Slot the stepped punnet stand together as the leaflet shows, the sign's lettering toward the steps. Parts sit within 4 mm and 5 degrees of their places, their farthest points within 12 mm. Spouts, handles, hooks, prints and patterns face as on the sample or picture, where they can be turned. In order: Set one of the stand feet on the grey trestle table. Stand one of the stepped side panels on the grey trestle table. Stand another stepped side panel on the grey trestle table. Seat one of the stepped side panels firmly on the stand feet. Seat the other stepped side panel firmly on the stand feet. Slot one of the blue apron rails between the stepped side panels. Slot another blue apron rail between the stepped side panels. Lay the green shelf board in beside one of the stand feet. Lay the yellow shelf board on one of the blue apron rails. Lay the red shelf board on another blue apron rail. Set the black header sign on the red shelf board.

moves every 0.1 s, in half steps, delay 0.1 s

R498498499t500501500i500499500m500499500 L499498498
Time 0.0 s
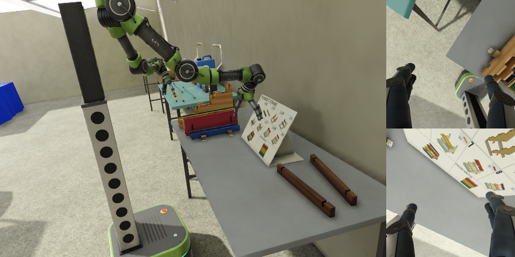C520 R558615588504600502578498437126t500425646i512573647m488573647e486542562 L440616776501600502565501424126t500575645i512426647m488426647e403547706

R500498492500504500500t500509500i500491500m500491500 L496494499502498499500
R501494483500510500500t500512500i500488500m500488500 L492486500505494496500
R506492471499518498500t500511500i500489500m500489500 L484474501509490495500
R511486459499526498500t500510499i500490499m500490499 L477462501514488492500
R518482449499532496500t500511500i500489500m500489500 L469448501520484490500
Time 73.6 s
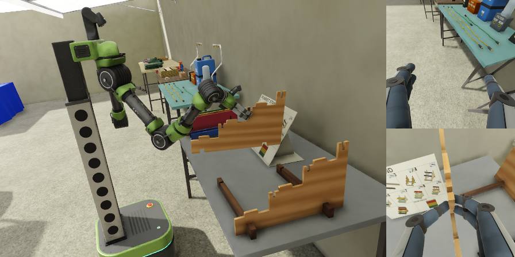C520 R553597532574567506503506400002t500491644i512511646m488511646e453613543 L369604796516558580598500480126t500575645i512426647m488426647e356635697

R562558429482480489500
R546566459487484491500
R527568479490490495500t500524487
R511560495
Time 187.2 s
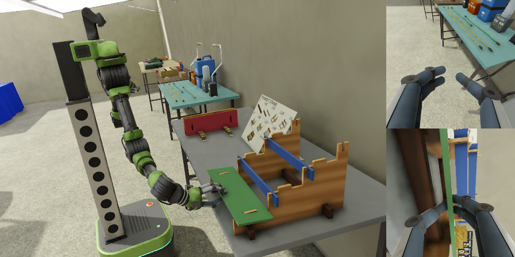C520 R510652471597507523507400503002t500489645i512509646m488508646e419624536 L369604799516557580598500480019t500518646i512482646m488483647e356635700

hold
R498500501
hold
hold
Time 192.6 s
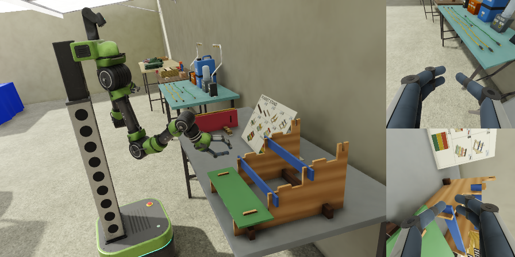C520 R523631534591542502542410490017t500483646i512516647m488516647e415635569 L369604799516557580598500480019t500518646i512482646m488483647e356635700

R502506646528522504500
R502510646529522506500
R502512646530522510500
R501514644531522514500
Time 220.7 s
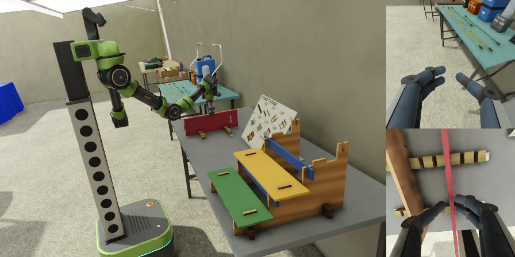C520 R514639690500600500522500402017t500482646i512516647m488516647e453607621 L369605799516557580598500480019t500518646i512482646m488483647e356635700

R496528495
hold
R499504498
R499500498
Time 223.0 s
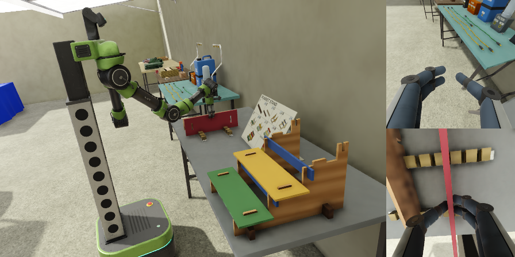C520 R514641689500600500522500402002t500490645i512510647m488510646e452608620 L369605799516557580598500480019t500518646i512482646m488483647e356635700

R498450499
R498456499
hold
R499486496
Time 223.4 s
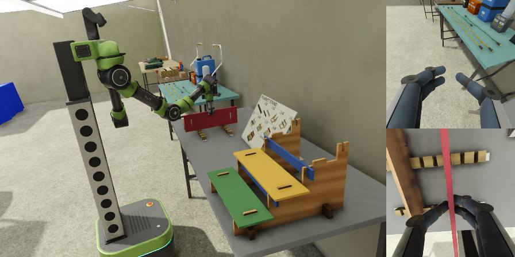C520 R514634689500600500522500402002t500491645i512510647m488510646e453606621 L369605799516557580598500480019t500518646i512482646m488483647e356635700

hold
hold
hold
R499478498
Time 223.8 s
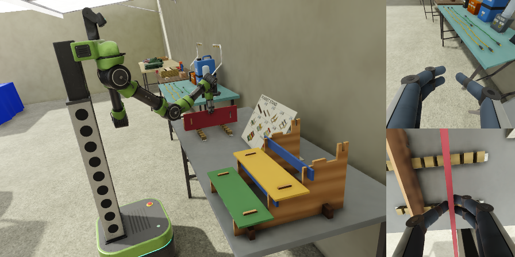C520 R514634689500600500522500402002t500491645i512510647m488510646e454606621 L369605799516557580598500480019t500518646i512482646m488483647e356635700

R504460493501500498500
R519440480501496489500t500527483i500474486m500476487
R537434462503492480500
R556434442503486468500
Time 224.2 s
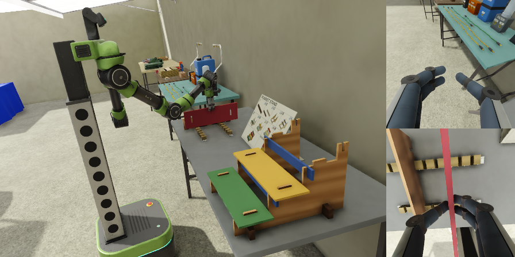C520 R518625686507600501524500403002t500491645i512510647m488510646e455605621 L369605799516557580598500480019t500518646i512482646m488483647e356635700

R567438424503484461500
R571446410499484456500
R572450399499486454500
R567454390496486453500
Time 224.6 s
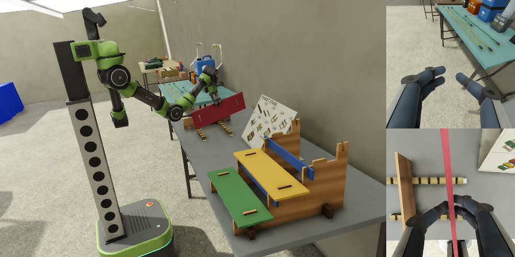C520 R531616672531595504532493406002t500491645i512510647m488510646e457607615 L369605799516557580598500480019t500518646i512482646m488483647e356635699

R561458384494488452500
R553458376492488452500
R545460370488490453500
R537460366487492456500
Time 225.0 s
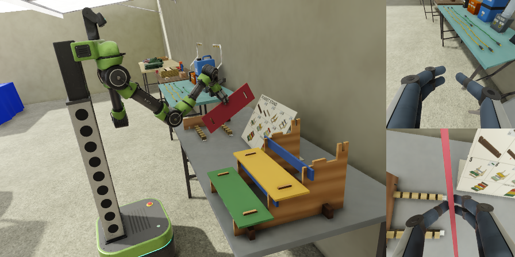C520 R541610652555584503535480409002t500491644i512510647m488510646e455612606 L369605799516557580598500480019t500518646i512482646m488483647e356635700

R528462362485494456500
R519462361484496459500
R510464359482498460500
R502464360480498462500
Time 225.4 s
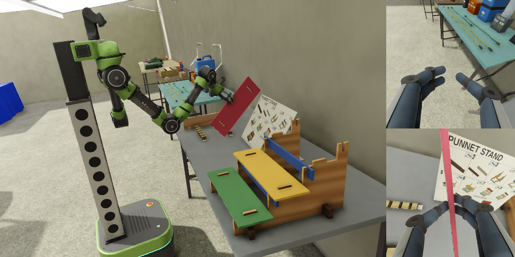C520 R544604632571570498532466412002t500491644i512510647m488510646e451618596 L369605799516557580598500480019t500518646i512482646m488483647e356635700

R496464359478500463500
R489464359477500465500
R483464361475500466500t500526485
R479466360474500468500
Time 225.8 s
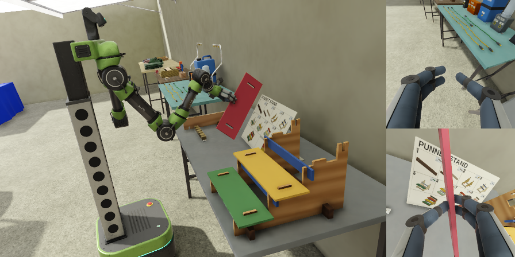C520 R544598608584554491524450417002t500491644i512510647m488510646e445624587 L369604799516557580598500480019t500518646i512482646m488483647e356635700

R475466361472500469500
R475466359471500471500
R475468359469500474500
R479470360465498475500
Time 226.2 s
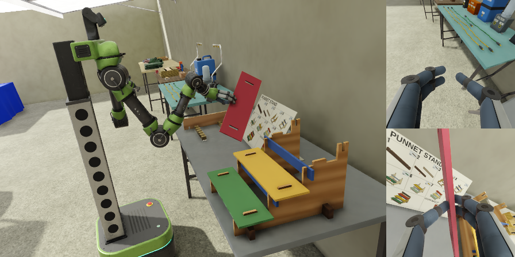C520 R540592585592537484515434427002t500491644i512510647m488510646e439628579 L369604799516557580598500480019t500518646i512482646m488483647e356635700

R485472358464496477500
R497476357460492479500
R509480355459488481500
R524488357460484485500
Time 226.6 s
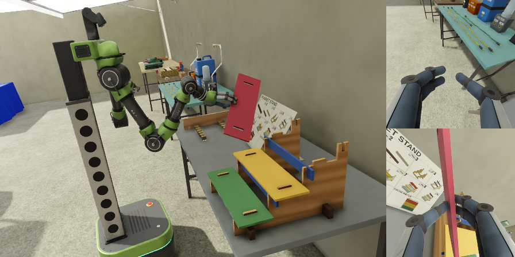C520 R540588561596522482508418443002t500491644i512510647m488510646e435629571 L369604799516557580598500480019t500518646i512482646m488483647e356635700

R535492360461482487500
R544498362463480488500
R549502362466476489500
R551506362468474491500i500473485m500475486
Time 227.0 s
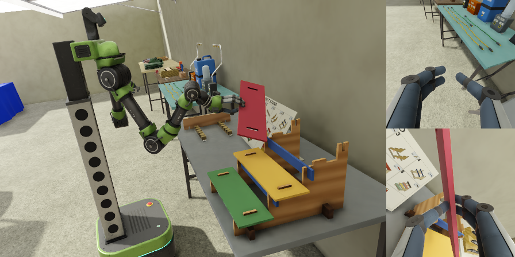C520 R547588539599513490508407463002t500491644i512510647m488510646e438626561 L369604799516557580598500480019t500518646i512482646m488483647e356635700

R549508362471474492500
R547512363472474492500
R544514362472474490500
R540520361474474489500
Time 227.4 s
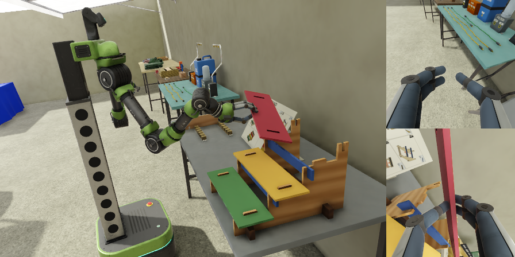C520 R556590516600508504508402480002t500491644i512510647m488510646e444620548 L369604799516557580598500480019t500518646i512482646m488483647e356635700

R533524361476476488500
R530532364478478490500
R529538372480480489500
R532546397484484490500
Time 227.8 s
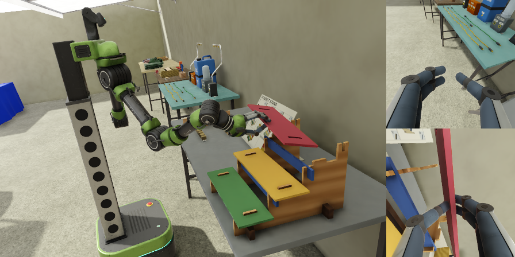C520 R562596491598503519504400495002t500491644i512510647m488510646e448610535 L369604799516557580598500480019t500518646i512482646m488483647e356635700

R536552425487488491500t500525486
R543554462
R545548489
R542540508
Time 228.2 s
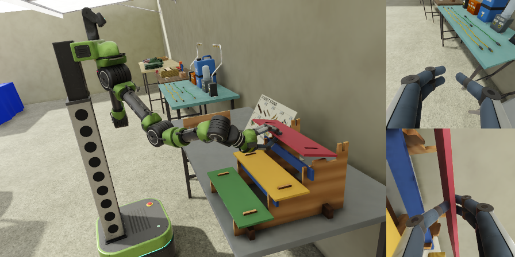C520 R569605484597501523501400500002t500491644i512510647m488510646e452602529 L369604799516557580598500480019t500518646i512482646m488483647e356635700

R535530512
R522518510
hold
R501498502
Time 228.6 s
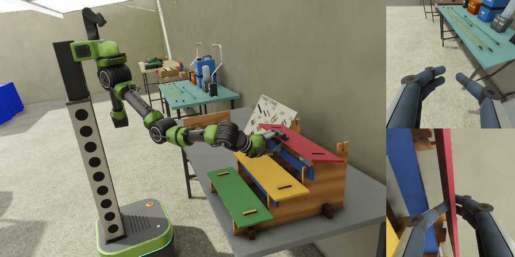C520 R573609485597501523501400500002t500491644i512510647m488510646e455600529 L369604799516557580598500480019t500518646i512482646m488483647e356635700

hold
hold
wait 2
R495494506t500524487i500472484m500474485
hold
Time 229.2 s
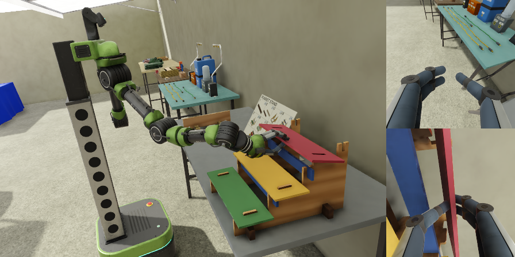C520 R573609485597501522501400500002t500491644i512510647m488510646e455600529 L369604799516557580598500480019t500518646i512482646m488483647e356635700

hold
hold
hold
R502504501501500496500
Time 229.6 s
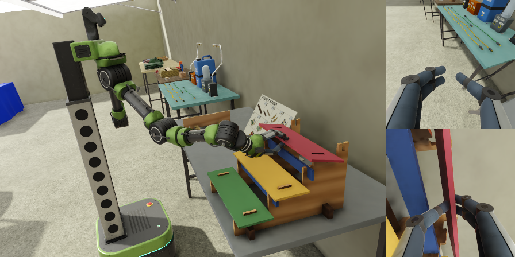C520 R573609485597501522501400500002t500491644i512510647m488510646e454601529 L369604799516557580598500480019t500518646i512482646m488483647e356635700

R509510502500500494500
R508516500
R506516498
R499512498
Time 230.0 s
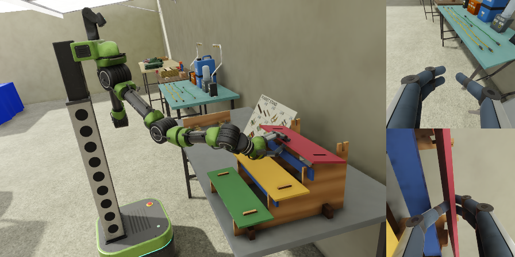C520 R575612485597499523499400500002t500491644i512510647m488510646e455600529 L369604799516557580598500480019t500518646i512482646m488483647e356635700

R496506499
R494502502
hold
hold
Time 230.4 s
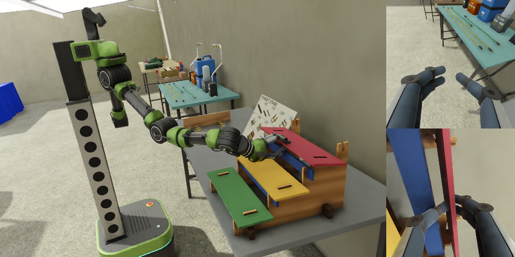C520 R575613485597499522499400500002t500491644i512510647m488510646e455600529 L369604799516557580598500480019t500518646i512482646m488483647e356635700

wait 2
R498496501499498502500
R496496501499498504500
R496496501498500507500
R496498501498500507500
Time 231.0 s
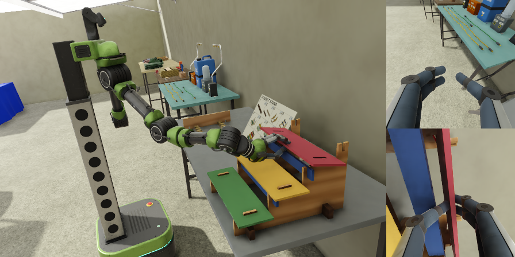C520 R574613485597501523501400500002t500491644i512510647m488510646e455599529 L369604799516557580598500480019t500518646i512482646m488483647e356635700

R496498501498500509500
R496498501498500509500
R496498501498500509500
R496498501497500509500
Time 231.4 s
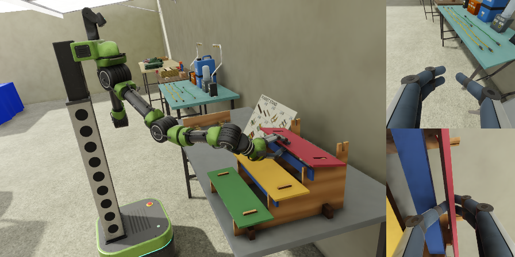C520 R574614485597506523506400501002t500491644i512510647m488510646e456599529 L369604799516557580598500480019t500518646i512482646m488483647e356635700

R496498501498500509500
R496498501497500509500
R496498501498500509500
R496498501498498509500
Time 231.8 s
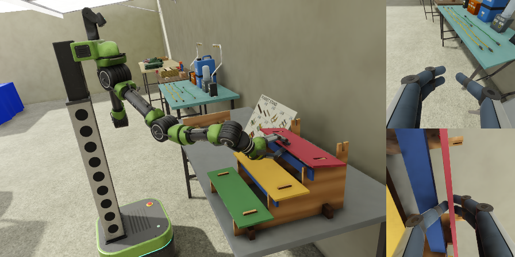C520 R574614485597511523511401503002t500490645i512510647m488510646e457598528 L369604799516557580598500480019t500518646i512482646m488483647e356635700

R496498501498500507500
R496498501498500507500
hold
hold
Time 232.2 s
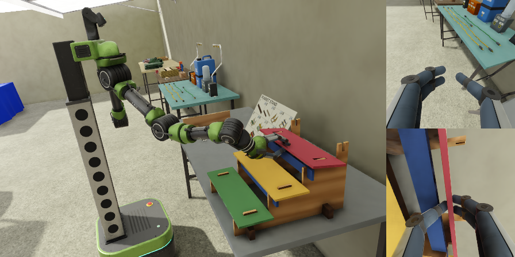C520 R574614485596516523515401504002t500490645i512509646m488509646e458597528 L369604799516557580598500480019t500518646i512482646m488483647e356635700

hold
Rt500520491i500480490m500481490
Rt500507497i500493497m500493497
R497494503t500499500i500501500m500501500
Rt500498500i500502500m500502500
R492496500t500497500i500503500m500503500
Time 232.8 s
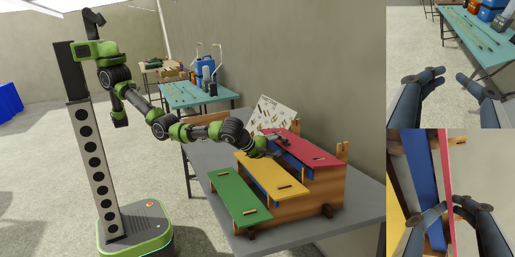C520 R574614485596517522516401504006t500488646i512511647m488511646e458597528 L369604799516557580598500480019t500518646i512482646m488483647e356635700

R487498500m500503500
R482500497t500497500i500502500
R480502497m500501500
R482506497
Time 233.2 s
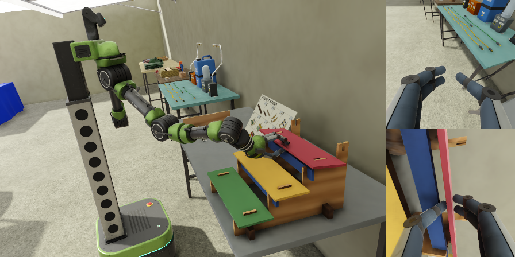C520 R572614484596517523516401504011t500485645i512513647m488514646e456598528 L369604799516557580598500480019t500518646i512482646m488483647e356635700

R485510498m500499500
R482512497i500501500
R476512497
R469508495t500500499
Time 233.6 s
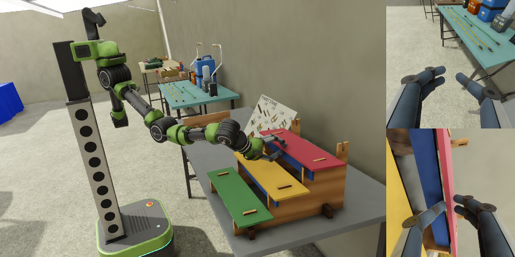C520 R570616484596517523516401504013t500483646i512514647m488513646e454600529 L369604799516557580598500480019t500518646i512482646m488483647e356635700

R465502494t500501499
R474498495m500501500
hold
R494498500
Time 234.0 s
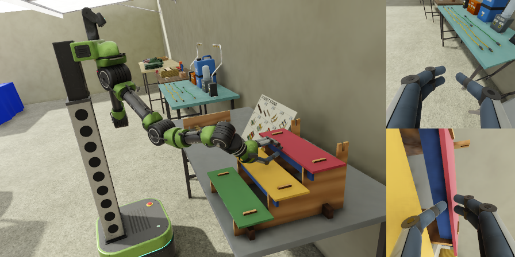C520 R565617483596517522516401504012t500484645i512514647m488513646e452603529 L369604799516557580598500480019t500518646i512482646m488483647e356635700

Rm500501501
Rt500500501
hold
Ri500501500m500501500
hold
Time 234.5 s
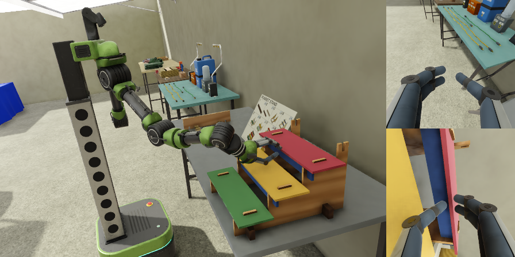C520 R565617483596517523516401504014t500484646i512515647m488515647e452603529 L369604799516557580598500480019t500518646i512482646m488483647e356635700

R500498500
hold
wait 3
R480498496 L515504494498506501500t500502500i500499501m500498500
R460498493 L534508488498514501500
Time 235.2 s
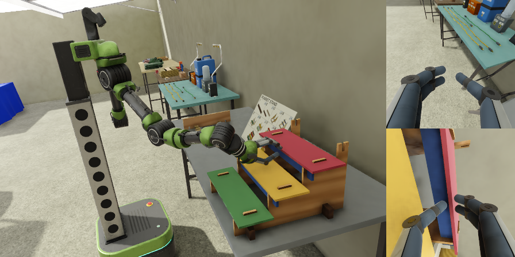C520 R565617483596517523516401504014t500484646i512515647m488515647e452603529 L370604799517557580598500480019t500518646i512482646m488482647e356635700

R438496489502502499500 L556512477496522501500i500499500
R428494490508504500500 L570516469496528501500
R428490496516512499500 L586520460494534502500
R432488502527518498500 L600524449494538502500
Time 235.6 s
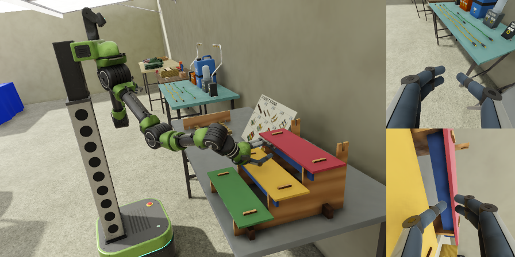C520 R554617481597516520516401500014t500484646i512515647m488515647e445609530 L381607794527559576594500466022t500520646i512481646m488481647e357635698

R438486508533524498500 L609526440494542502500
R443484511537526499500 L612526433494542500500
R447486512537528499500 L608526430494542500500
R449486511537528499500 L607526426493540498500
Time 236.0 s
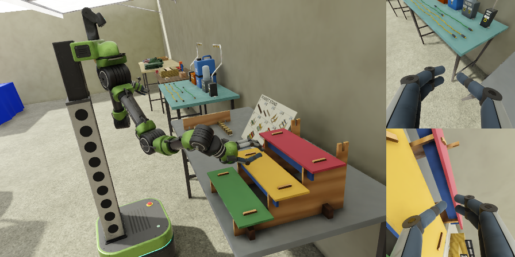C520 R545615482599513509515404478014t500484646i512515647m488515647e438616535 L400611783543562566584500445022t500520646i512481646m488481647e360636694

R447488512538528501500 L604528423493536498500
R445486512538530501500 L604528421493534496500
R443488513538530501500 L603528417493532496500
R441490513538530501500 L602528415494530495500
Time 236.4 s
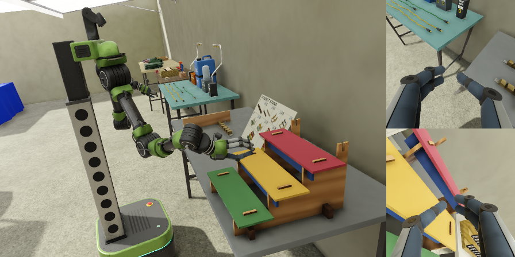C520 R538613483599513496510410458014t500484646i512515647m488515647e431622540 L416615771554563555573497432022t500520646i512481646m488481647e361636688

R438490514539530503500 L600530416494526495500
R436490515539530503500 L600530414496524495500
R432490516537532504500 L600532414496522495500
R430488519536532502500 L600530414498522494500
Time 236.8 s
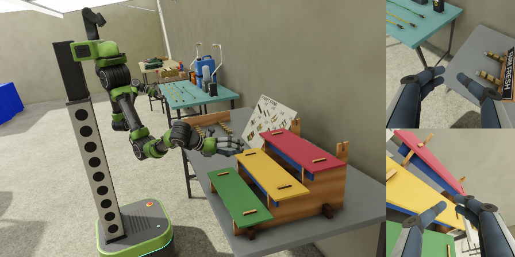C520 R526612485596518480502423436014t500484646i512515647m488515647e425627545 L435621755564563544561494421022t500520646i512481646m488481647e360636681

R429488519536532502500 L600530414499524496500
R427488522536532502500 L600528414501526498500
R427488522534532502500 L600528414502528499500
R427486522534532502500 L600528414504530501500
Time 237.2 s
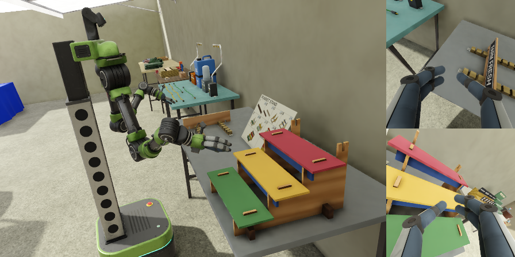C520 R514611488591525467489437423014t500484646i512515647m488515647e418631552 L453626741570563535549493413022t500520646i512481646m488481647e358636679

R427484520534532502500 L600526416505530503500
R429484519536532502500 L603528417505530503500
R434484518536532502500 L605528418505528503500
R439484514534532500500 L607532424505526503500
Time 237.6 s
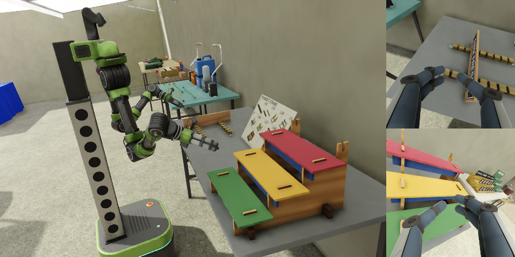C520 R504609491584533458477451416014t500484646i512515647m488515647e413633557 L468630728573563526536496407022t500520646i512481646m488481647e362636683

R445484510534530500500 L610536434505524503500
R450484507535530500500 L608542449503520503500
R456484507537528497500 L595546469
R459486504537528497500 L580548489500508500500
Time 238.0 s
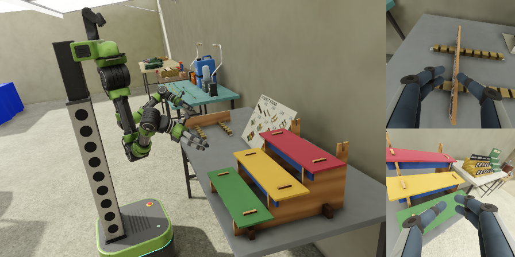C520 R495606492576543451462469413014t500484646i512515647m488515647e411634559 L486637717575564518524500403022t500520646i512481646m488481647e372636688

R460488506537528497500 L559542501500504500500
R459488508534526496500 L540530507
R458490513532524497500 L521516506
R460492512528522496500 L508508506
